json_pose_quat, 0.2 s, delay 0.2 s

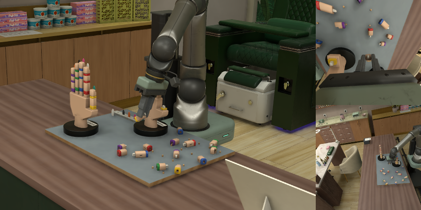R 226 -438 121, -16 -23 -96, 13 -97 21, 18. Base. Camera 1429 -1541 670, -68 66 -30, 69 72 3
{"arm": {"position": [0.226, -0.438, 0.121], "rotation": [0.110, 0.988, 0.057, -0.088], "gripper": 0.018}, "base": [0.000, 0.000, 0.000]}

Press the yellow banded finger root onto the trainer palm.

{"arm": {"position": [0.229, -0.412, 0.149], "rotation": [0.097, 0.993, 0.017, 0.061], "gripper": 0.000}}
